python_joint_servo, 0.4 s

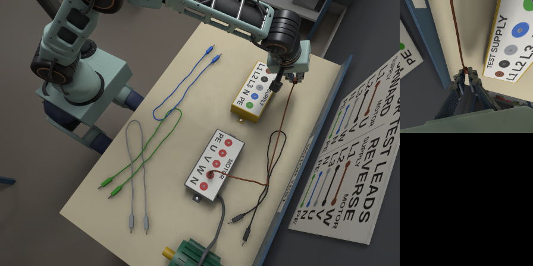R joints -26 41 -5 70 26 46 81, 664 346 99, 28 40 -87, -89 -22 -39, 11. Torso joints 233. Base. Camera 631 -142 700, -21 28 -94, 86 50 -5
arm.servo_j([-0.450, 0.719, -0.090, 1.221, 0.457, 0.806, 1.407])
arm.gripper.move(0.011)
torso.move(0.233)
base.move(0.000, 0.000, 0.000)

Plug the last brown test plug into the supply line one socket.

arm.servo_j([-0.664, 0.585, -0.172, 1.363, 0.128, 0.758, 1.231])
arm.gripper.move(0.000)
